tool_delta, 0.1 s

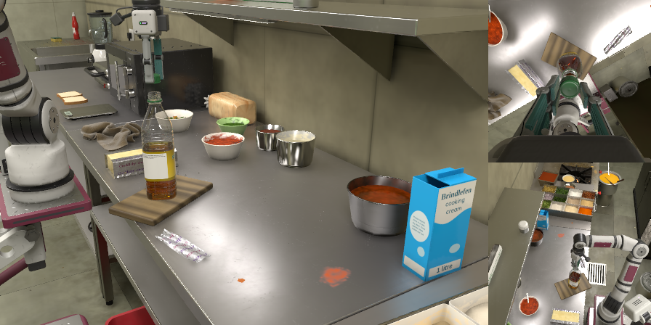R -223 208 1150, 0 100 0, -5 0 -100, 35. Camera 545, 0 36 93, 100 1 0

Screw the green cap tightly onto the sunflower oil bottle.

R500500500500500499486
